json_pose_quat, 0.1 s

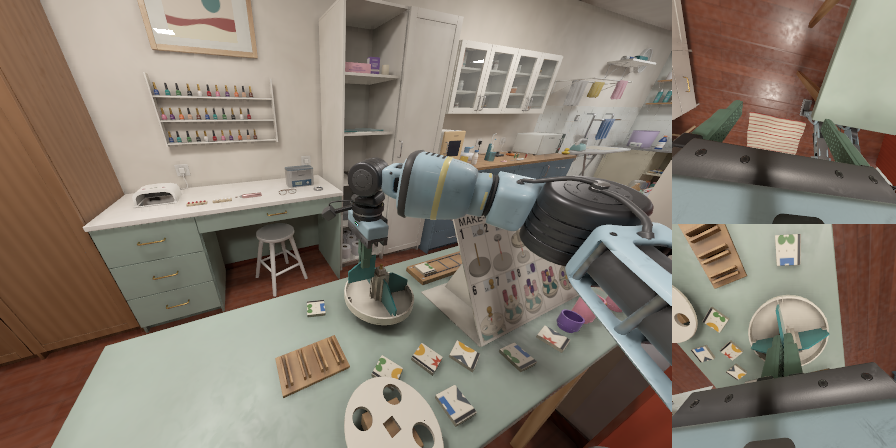R 605 -265 156, 0 0 -100, 100 -6 0, 3. L 344 429 169, 1 0 -100, 0 -100 0, 110. Base. Camera 214 -34 479, 83 -33 -44, -37 -93 0
{"right": {"position": [0.605, -0.265, 0.156], "rotation": [0.000, -0.727, -0.686, 0.003], "gripper": 0.003}, "left": {"position": [0.344, 0.429, 0.169], "rotation": [0.001, -1.000, 0.000, -0.005], "gripper": 0.110}, "base": [0.000, 0.000, 0.000]}

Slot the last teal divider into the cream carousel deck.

{"right": {"position": [0.604, -0.266, 0.135], "rotation": [0.000, -0.727, -0.686, 0.002], "gripper": 0.000}}
